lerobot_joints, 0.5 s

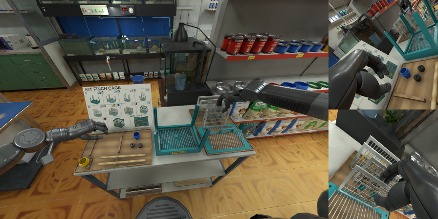R joints 109 67 -122 94 75 -42 35, 532 -396 180, 1 -1 -100, 100 3 1, 30, tips 15 25 125, 23 69 126, 6 69 125, -10 40 66, -22 39 60. L joints 2 76 -14 113 124 -34 -60, 405 265 173, 27 -39 -88, -50 72 -47, 16, tips 15 -31 125, 24 -62 125, 6 -62 125, -10 -40 66, -21 -39 60. Torso joints 381. Base. Head -5 43. Camera 74 -7 629, 73 -6 -68, -9 -100 0
{"right_j1.pos": 109.3, "right_j2.pos": 66.6, "right_j3.pos": -122.4, "right_j4.pos": 94.4, "right_j5.pos": 75.0, "right_j6.pos": -41.8, "right_j7.pos": 35.0, "right_grip.pos": 31, "right_thumb_x.pos": 14.9, "right_thumb_y.pos": 24.5, "right_thumb_z.pos": 124.6, "right_index_x.pos": 23.3, "right_index_y.pos": 69.2, "right_index_z.pos": 125.6, "right_middle_x.pos": 5.9, "right_middle_y.pos": 69.3, "right_middle_z.pos": 125.3, "right_ring_x.pos": -10.2, "right_ring_y.pos": 40.3, "right_ring_z.pos": 66.2, "right_little_x.pos": -21.6, "right_little_y.pos": 39.4, "right_little_z.pos": 59.7, "left_j1.pos": 2.3, "left_j2.pos": 76.0, "left_j3.pos": -14.3, "left_j4.pos": 113.3, "left_j5.pos": 124.1, "left_j6.pos": -34.0, "left_j7.pos": -59.6, "left_grip.pos": 16, "left_thumb_x.pos": 14.9, "left_thumb_y.pos": -31.3, "left_thumb_z.pos": 124.5, "left_index_x.pos": 23.7, "left_index_y.pos": -62.0, "left_index_z.pos": 125.1, "left_middle_x.pos": 6.4, "left_middle_y.pos": -62.1, "left_middle_z.pos": 125.4, "left_ring_x.pos": -9.6, "left_ring_y.pos": -40.1, "left_ring_z.pos": 65.8, "left_little_x.pos": -21.5, "left_little_y.pos": -39.1, "left_little_z.pos": 59.6, "t1.pos": 381.2, "forward.pos": 0.0, "left.pos": 0.0, "turn_left.pos": 0.0, "pan.pos": -4.9, "tilt.pos": 43.0}

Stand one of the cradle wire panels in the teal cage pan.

{"right_j1.pos": 109.4, "right_j2.pos": 66.6, "right_j3.pos": -122.4, "right_j4.pos": 94.4, "right_j5.pos": 75.0, "right_j6.pos": -41.9, "right_j7.pos": 35.0, "right_grip.pos": 17, "right_thumb_x.pos": 15.0, "right_thumb_y.pos": 32.2, "right_thumb_z.pos": 124.7, "right_index_x.pos": 23.3, "right_index_y.pos": 61.4, "right_index_z.pos": 125.6, "right_middle_x.pos": 5.9, "right_middle_y.pos": 62.5, "right_middle_z.pos": 125.4, "right_ring_x.pos": -10.3, "right_ring_y.pos": 39.9, "right_ring_z.pos": 65.4, "right_little_x.pos": -21.3, "right_little_y.pos": 39.4, "right_little_z.pos": 59.8, "left_j1.pos": 2.3, "left_j2.pos": 76.0, "left_j3.pos": -14.3, "left_j4.pos": 113.3, "left_j5.pos": 124.2, "left_j6.pos": -34.0, "left_j7.pos": -59.6, "left_grip.pos": 17, "left_thumb_x.pos": 15.0, "left_thumb_y.pos": -31.0, "left_thumb_z.pos": 124.6, "left_index_x.pos": 23.7, "left_index_y.pos": -62.1, "left_index_z.pos": 125.1, "left_middle_x.pos": 6.4, "left_middle_y.pos": -62.3, "left_middle_z.pos": 125.5, "left_ring_x.pos": -9.6, "left_ring_y.pos": -40.3, "left_ring_z.pos": 66.3, "left_little_x.pos": -21.1, "left_little_y.pos": -39.3, "left_little_z.pos": 59.6, "t1.pos": 381.2, "forward.pos": 0.0, "left.pos": 0.0, "turn_left.pos": 0.0, "pan.pos": -4.9, "tilt.pos": 42.9}
